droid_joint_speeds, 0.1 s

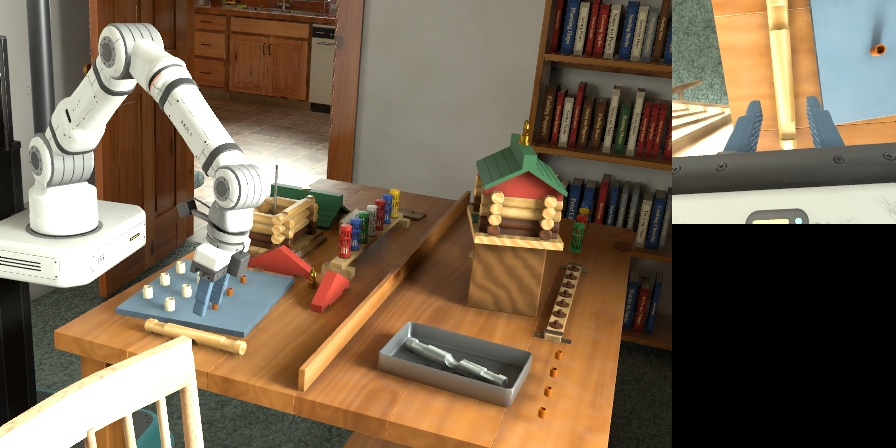R joints 32 43 81 -6 69 -22, 539 -325 82, -25 4 -97, 13 99 0, 44. Torso joints 417. Base. Camera 1018 -1492 654, -21 93 -32, 97 24 6

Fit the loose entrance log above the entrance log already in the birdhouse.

[0.00, 0.23, 0.01, -0.01, -0.24, 0.03, 0.60, 0.001, 0.000, 0.000, 0.00]
